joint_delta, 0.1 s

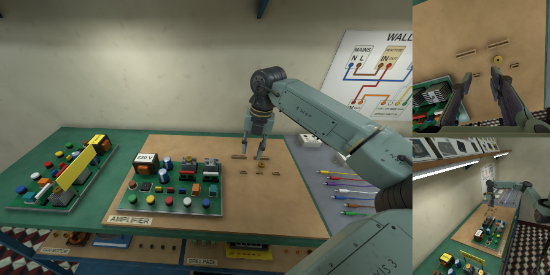R joints 68 104 -77 101 -73 100 52, 694 -125 102, 0 1 -100, -27 -96 0, 39. Torso joints 582. Base. Head 4 38. Camera 242 6 504, 79 5 -62, 7 -100 0

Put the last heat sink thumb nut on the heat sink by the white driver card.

R525469472487457484328500 B500500500
